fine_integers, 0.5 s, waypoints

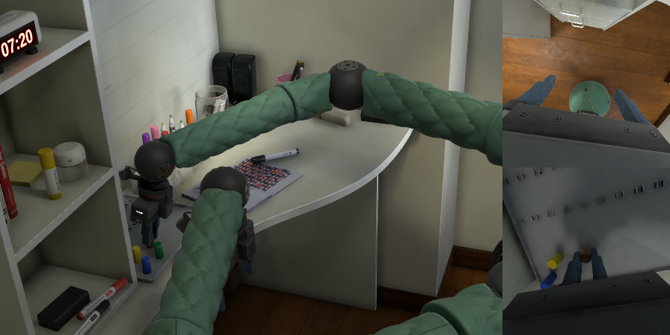R 933 9 784, 20 1 -98, 7 -100 0, 18. L 613 188 865, 0 0 -100, 0 -100 0, 110. Base. Camera 9 1191 1768, 42 -77 -49, -89 -45 -7
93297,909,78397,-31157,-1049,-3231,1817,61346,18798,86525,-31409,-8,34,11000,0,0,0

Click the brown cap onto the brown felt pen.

95624,-7847,86612,-31155,-1049,-3231,17,61329,18760,86542,-31395,-7,31,11000,-1,2,2
